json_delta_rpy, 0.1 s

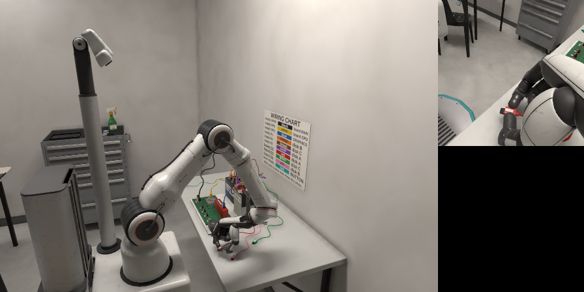R 381 163 26, -41 -11 -91, -37 93 5, 0, tips 25 51 154, 26 81 156, 9 61 91, -14 58 82, -30 59 74. Base. Camera 37 -789 814, 32 90 -29, 94 -34 -1

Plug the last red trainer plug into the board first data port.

{"arm": {"position": {"x": 3.9, "y": 12.1, "z": 11.7}, "rotation": {"roll": 3.9, "pitch": -2.0, "yaw": -2.6}, "thumb": {"thumb_x": 0.1, "thumb_y": 1.8, "thumb_z": -1.1}, "index": {"index_x": 0.4, "index_y": -2.0, "index_z": -0.7}}}
